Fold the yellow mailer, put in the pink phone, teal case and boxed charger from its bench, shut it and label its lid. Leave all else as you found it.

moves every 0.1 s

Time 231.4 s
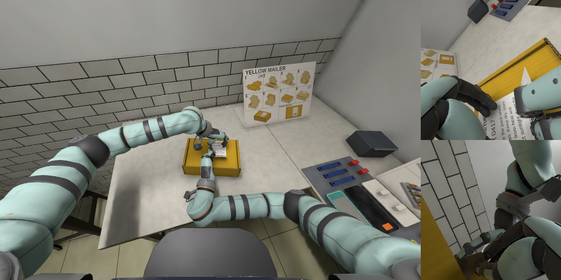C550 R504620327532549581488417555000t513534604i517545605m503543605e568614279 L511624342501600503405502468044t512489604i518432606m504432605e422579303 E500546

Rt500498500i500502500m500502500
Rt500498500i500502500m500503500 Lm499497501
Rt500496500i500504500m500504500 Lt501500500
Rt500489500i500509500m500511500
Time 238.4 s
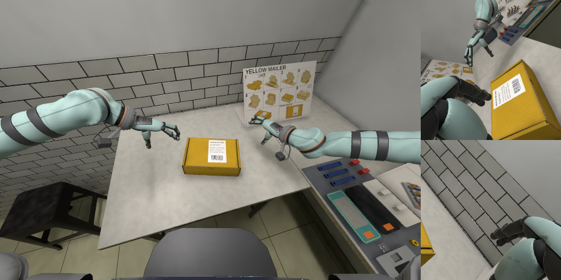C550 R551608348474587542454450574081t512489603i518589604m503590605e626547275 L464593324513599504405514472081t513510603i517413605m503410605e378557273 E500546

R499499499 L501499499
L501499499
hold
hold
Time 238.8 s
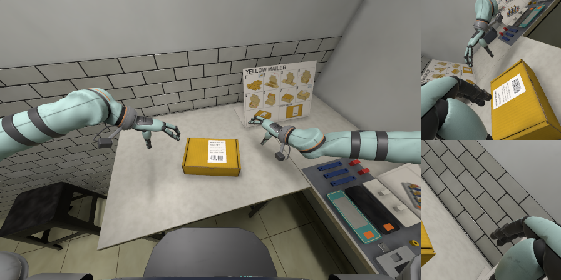C550 R551609348474587542454450574081t512489603i518589604m503590605e626547275 L464593324513599504405514472081t513510603i517413605m503410605e378557273 E500546

hold
R500499499
hold
hold
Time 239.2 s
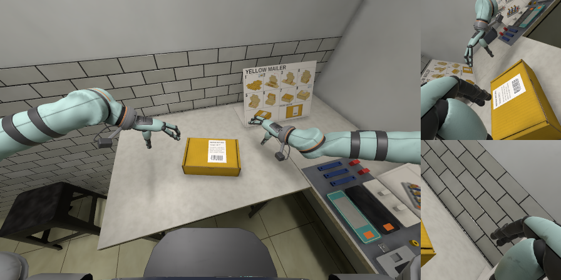C550 R550609348474587542454450574081t512489603i518589604m503590605e625547275 L464593324513599504405514472081t513510603i517413605m503410605e378557273 E500546

hold
hold
hold
hold
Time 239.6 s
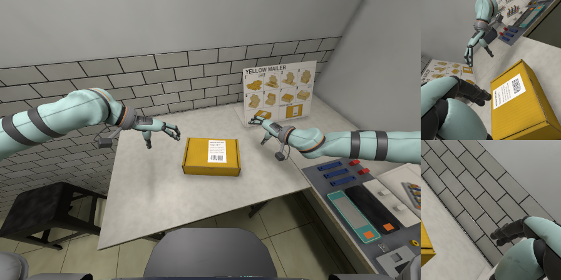C550 R550609348474587542454450574081t512489603i518589604m503590605e625547275 L464593324513599504405514472081t513510603i517413605m503410605e378557273 E500546

done
